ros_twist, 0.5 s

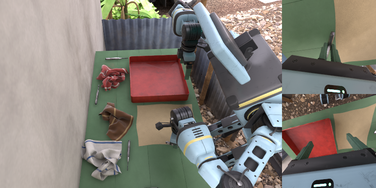R 347 -115 222, 0 0 -100, 0 100 0, 110. L 421 198 47, -1 0 -100, -38 -93 1, 13. Base. Camera 611 736 974, -4 -68 -73, -100 6 0

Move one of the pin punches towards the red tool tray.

right_twist: {linear: {x: 0.000, y: 0.000, z: 0.000}, angular: {x: 0.00, y: 0.00, z: 0.00}}
right_gripper: {position: 0.110}
left_twist: {linear: {x: 0.044, y: -0.085, z: -0.001}, angular: {x: 0.00, y: -0.01, z: -0.66}}
left_gripper: {position: 0.000}
cmd_vel: {linear: {x: 0.000, y: 0.000}, angular: {z: 0.000}}
